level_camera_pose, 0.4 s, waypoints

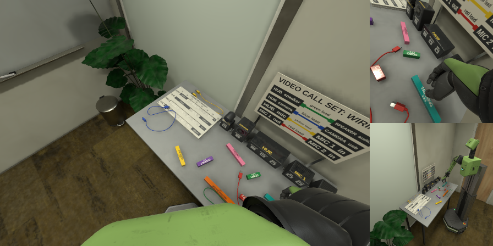R 443 770 77, -10 97 -20, 27 22 94, 15, tips 15 32 125, 23 62 126, 6 61 125, -10 40 66. Base. Head -9 57. Camera 845, 0 84 54, 100 0 0
R611692269490597480527522594015t500500500i500500500m500500500r500500500 B500500500 E500500

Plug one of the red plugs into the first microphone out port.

R616694265495597477520523595015i500501500m500501500r500500499 E501500
